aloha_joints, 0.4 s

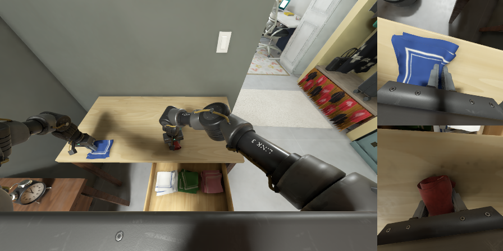R joints 72 -22 -120 42 -59 0 -36, 531 91 794, 10 3 -99, -26 97 1, 46. L joints 72 55 -115 56 -48 15 -82, 493 593 794, 4 -6 -100, 0 100 -6, 9. Torso joints 815. Base. Head 0 52. Camera 124 -1 1503, 61 0 -79, 0 -100 0
[1.261, 0.962, -2.005, 0.981, -0.842, 0.259, -1.423, 0.08, 1.262, -0.379, -2.086, 0.729, -1.027, 0.007, -0.623, 0.42, 0.815, 0.000, 0.000, 0.000, 0.000, 0.909]

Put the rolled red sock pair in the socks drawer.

[1.253, 0.957, -2.005, 0.973, -0.836, 0.262, -1.424, 0.04, 1.261, -0.381, -2.088, 0.722, -1.026, 0.010, -0.627, 0.38, 0.814, 0.000, 0.000, 0.000, 0.000, 0.909]
